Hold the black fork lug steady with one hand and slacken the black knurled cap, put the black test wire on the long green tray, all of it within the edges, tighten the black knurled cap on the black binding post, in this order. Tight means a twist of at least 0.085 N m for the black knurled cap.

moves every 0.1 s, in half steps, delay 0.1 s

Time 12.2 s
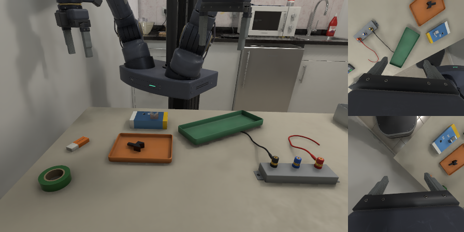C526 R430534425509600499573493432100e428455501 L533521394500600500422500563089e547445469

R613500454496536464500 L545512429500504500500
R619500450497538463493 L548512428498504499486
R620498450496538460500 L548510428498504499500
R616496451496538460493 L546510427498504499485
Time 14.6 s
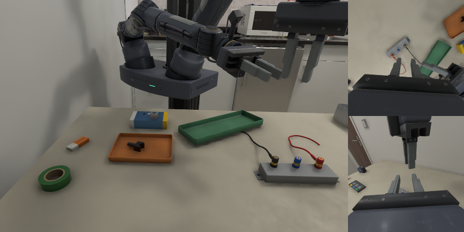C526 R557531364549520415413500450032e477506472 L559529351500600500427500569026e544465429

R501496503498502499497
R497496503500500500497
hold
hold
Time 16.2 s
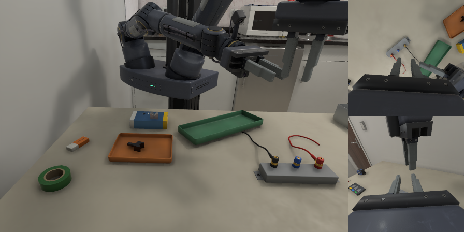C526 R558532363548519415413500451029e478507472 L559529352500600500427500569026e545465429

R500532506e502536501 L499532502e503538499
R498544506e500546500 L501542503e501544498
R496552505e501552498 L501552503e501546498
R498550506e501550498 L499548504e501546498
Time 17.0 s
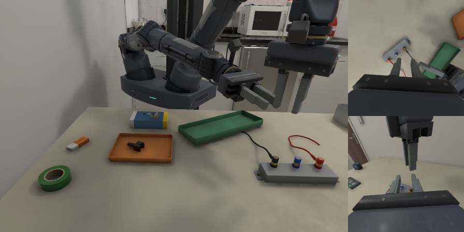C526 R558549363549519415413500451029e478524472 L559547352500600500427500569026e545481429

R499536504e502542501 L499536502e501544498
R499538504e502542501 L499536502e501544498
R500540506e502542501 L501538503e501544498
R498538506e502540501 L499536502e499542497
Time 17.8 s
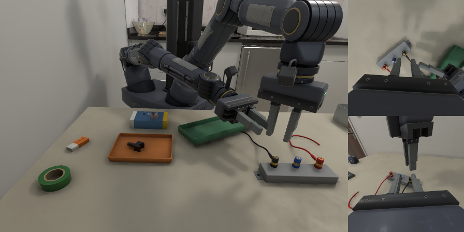C526 R558566363549519415413500451029e478541472 L559564352500600500427500568026e545498429

R499528504e501536503 L499526502e500542500
R499516504e503526503 L499514502e500532500
Re502512501 Le500518500
hold
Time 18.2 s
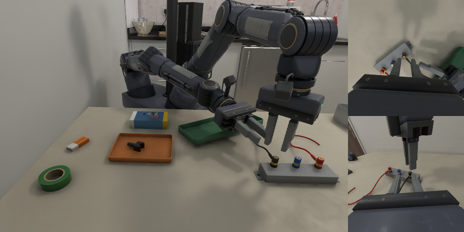C526 R558570363549519415413500451029e478546472 L559568352500600500427500569026e545504429

hold
hold
hold
R492498497495502502540 L499508502
R484496492492506505540 L500518500
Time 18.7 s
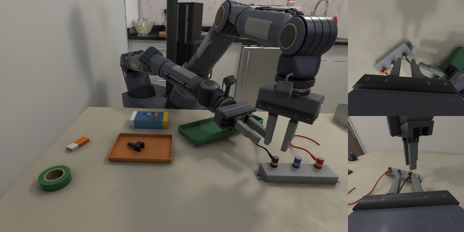C526 R558570363548519415413500451029e478546472 L559568352500600500427500569026e545504429

R474496484490512509540 L501522498
R470494478488514510540 L503520499
R468494476486514510540 L503520499
R467494475486514510540 L501520498
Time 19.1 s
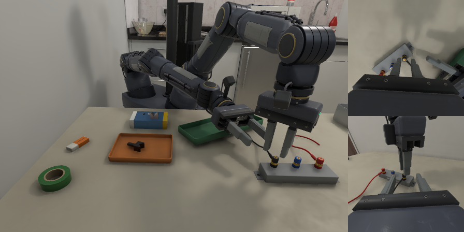C526 R552569358539514409409489459069e480549472 L560573351500600500427500569026e545505428

R468494476488514510540 L501516498
R475496480488512509531 L501512498
R487502489492508505500 L500510500
R494508493497504503500 L499508502
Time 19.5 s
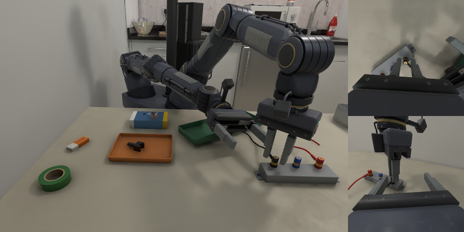C526 R547569353531509405407481468110e484557473 L560576350500600500427500569026e545507427

R496508499497502501500
R497506501e517532506
R499502504e511520506
Re505512504
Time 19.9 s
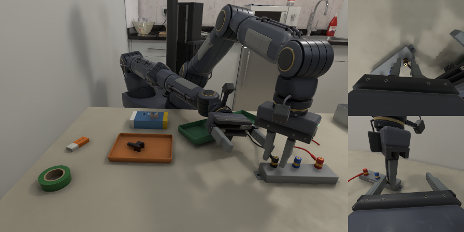C526 R547571352530508405407480469110e487563475 L560577350500600500427500569026e545507426

L499498502
hold
hold
R500498506 L499496502
R500502506502500501500 L498496499
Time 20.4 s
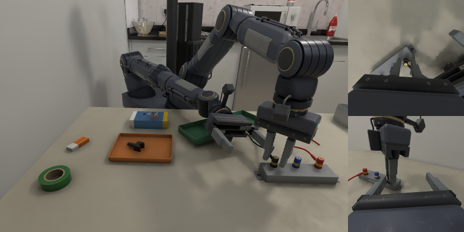C526 R547571352530508405407480469110e488564475 L560577350500600500427500569026e545507426

R500502506
R498500506
hold
R498500506
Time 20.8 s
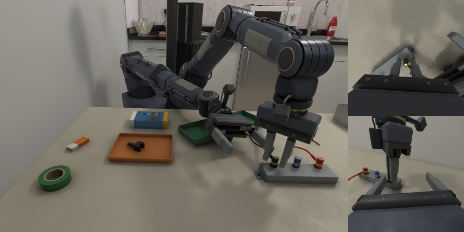C526 R547571352530509405407480469110e487563475 L560577350500600500427500569026e545507426

hold
L500498504498500499474
hold
hold
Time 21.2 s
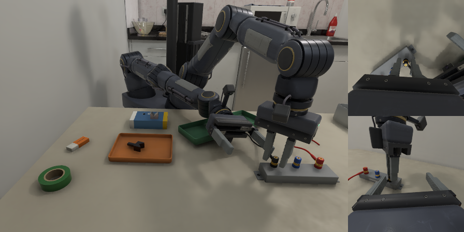C526 R547572352530509405407480469110e487563474 L560577350500600500427500569024e545507427

hold
hold
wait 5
R498496506
hold
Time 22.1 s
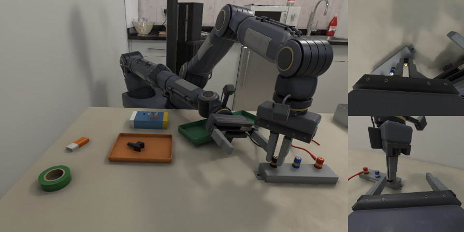C526 R547572352530509405407480469110e487563474 L560577350500600500427500569013e545507427

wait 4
Re505508504
Re507508505
R498500506e505510504
Re507510505
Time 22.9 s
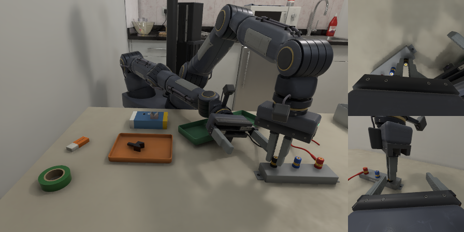C526 R547571352530509405407480469110e487563474 L560577350500600500427500569013e545507427

R498500506502500501500
hold
hold
hold
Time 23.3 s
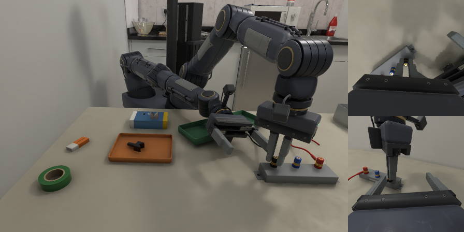C526 R547572352530510405407481469110e487563474 L560577350500600500427500569013e545507427

R498500506
R498502506 L499496502500498500500
R499502504499500502500 L499496502500484500500
L500496500500468500500
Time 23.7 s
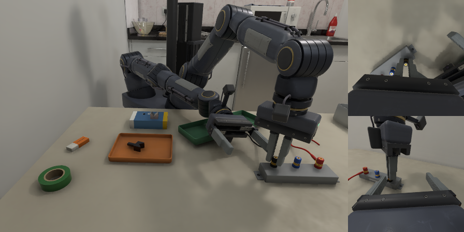C526 R547572352530510405407481469110e487563474 L560577350500600500422500563013e545507427

L500496500500452500500
L502496501500438500500
L502496501500428500500
L502496501500426500500
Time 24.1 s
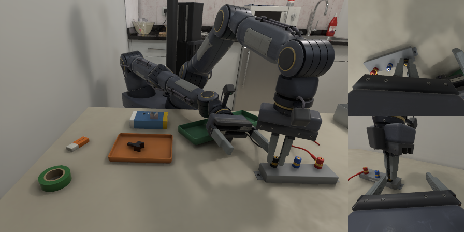C526 R547572352530510405407481469110e488564475 L560577350500600500404500528013e544507426

L502496501500428500500
L502496501500428500500
L502496501498428499500
L503496503498428499500
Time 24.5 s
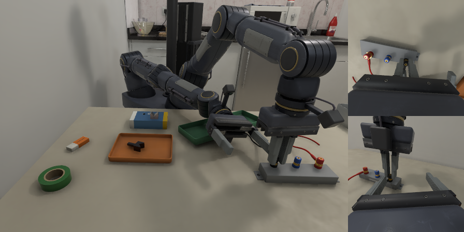C526 R547572352530510405407481469110e488564475 L561577350500600500403500477013e542507425

L503496503498428499500
L503496503500430500500
L501498503500442500500
L501498503498458499500
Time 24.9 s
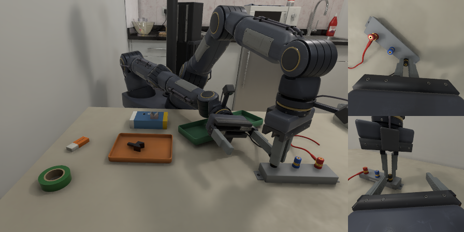C526 R547572352530510405407481469110e488564475 L561577350500600501425500434013e540507425

L501498503498478499500
hold
hold
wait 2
R503488510e485470494 L499498502500500500513
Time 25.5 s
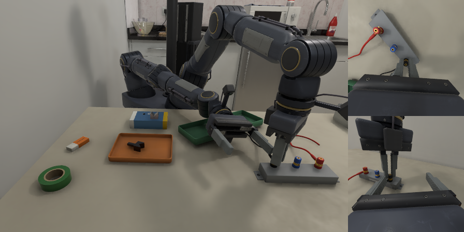C526 R547572352530510405407481469110e488564475 L561577350500600500431500427013e540506425

R497478514e468434488 L499496502
R483468524e455396488 L499488502
R466470530e451388495 L499480502
R463464536 L499476502
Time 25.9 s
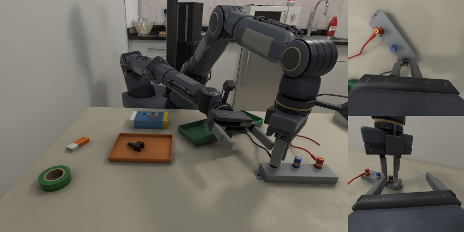C526 R544567356529510405407479469110e480546473 L561575350500600500432500427026e540507425

R461462543503498499500 L500478504498502499500
R447456557506496500500 L500480506494508498500
R430452568513490500500 L498480510487516495500
R419462570523480500500 L499490515479526492500
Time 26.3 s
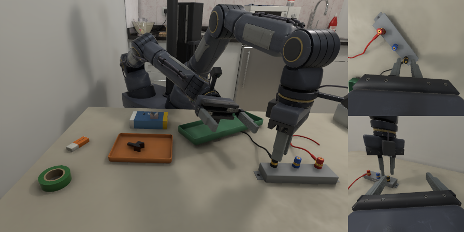C526 R533558367532513406408481465110e464523476 L561571350502600496427498431026e540503428

R413476564532470499500 L502498518474534488500
R411482563538466501500 L499502519473538488500
R411486561540464502500 L499502519472538490500
R411482563540464500500e456436561 L499502519472538490500
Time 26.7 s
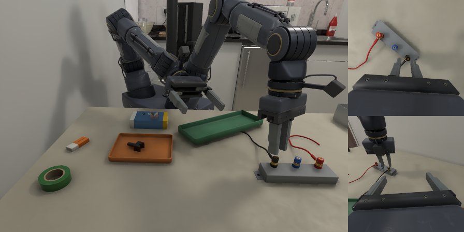C526 R517555378549532419417490446110e443506486 L561572353506598479414494450026e542493442

R408484564540464500500e459456549 L500500517473536488500
R405484567542462501500 L498500518473538488500
R415482563538466501500 L498500518473538488500
R433484550530472500500 L498500518473536488500
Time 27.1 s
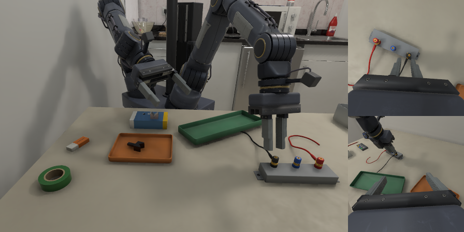C526 R497552390566552446433508427110e434499494 L561572357505591458403495477026e545488454

R455486535522480499500 L498500518474534490500
R480492518511488500500 L498498516479528492500
L500498511487518495500
L500498506494510498500
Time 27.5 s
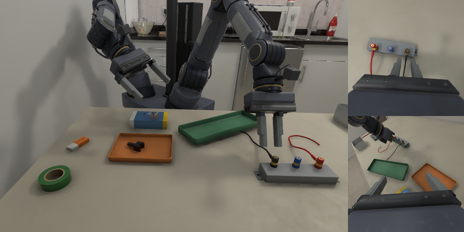C526 R489551396571559461441518421110e431499494 L561573360500582443400499499026e546486460

hold
L499498504500500500500
hold
hold
